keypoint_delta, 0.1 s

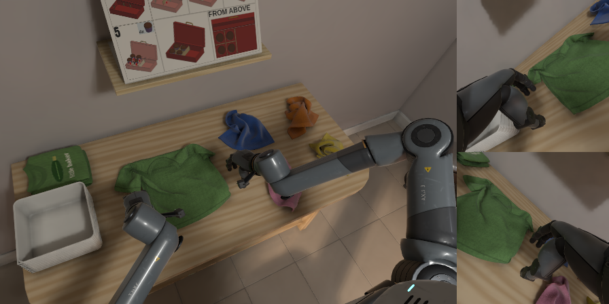R 117 857 521, 1 100 -1, -49 1 87, 59, tips 17 9 124, 27 84 125, 6 85 125, -16 85 121. L -159 851 368, 0 100 1, 45 1 -89, 59, tips 17 -9 123, 27 -85 125, 6 -85 125, -16 -85 121. Base. Camera 1757, 8 81 58, 100 -10 0

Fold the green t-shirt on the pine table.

R488517504499501505501501496t500500500i500499500m500499500r500500500 L520522515498500504502499496t500500500i500501500m500501500r500501500
